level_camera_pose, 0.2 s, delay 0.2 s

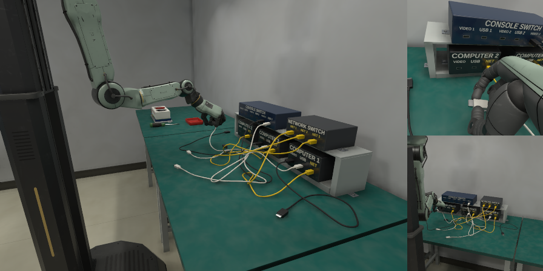R 50 315 1163, 7 92 39, 97 2 -22, 0, tips 18 43 127, 28 70 131, 8 54 75, -14 52 68. Base. Camera 1211, -1 30 95, 100 2 0
R513579541507592539597502478000t500500500i500500500m500500500r500500500 B500500500

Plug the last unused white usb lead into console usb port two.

R501586551491592538598503518000t504513494i500486492
